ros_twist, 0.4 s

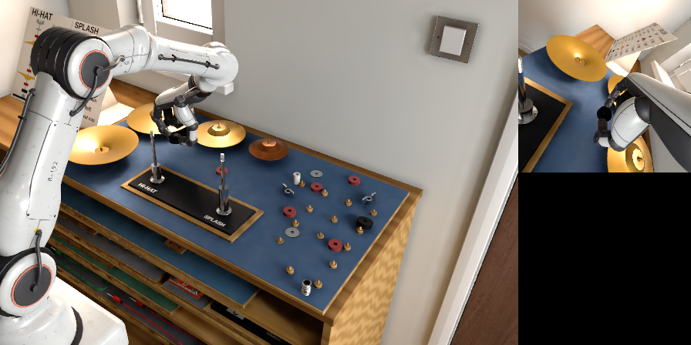R 647 172 49, 1 3 -100, 5 100 3, 16, tips 24 39 154, 25 92 156, 9 62 96, -14 58 85, -30 58 77. Base. Camera -180 -644 752, 68 45 -58, 56 -83 2

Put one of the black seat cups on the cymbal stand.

twist: {linear: {x: -0.064, y: -0.019, z: 0.136}, angular: {x: 0.00, y: -0.01, z: -0.65}}
gripper: {position: 0.002}
thumb: {thumb_x: 0.000, thumb_y: 0.000, thumb_z: 0.000}
index: {index_x: 0.000, index_y: 0.000, index_z: 0.000}
middle: {middle_x: 0.000, middle_y: 0.001, middle_z: -0.009}
ring: {ring_x: -0.002, ring_y: 0.001, ring_z: -0.006}
little: {little_x: -0.001, little_y: 0.003, little_z: -0.007}
cmd_vel: {linear: {x: 0.000, y: 0.000}, angular: {z: 0.000}}
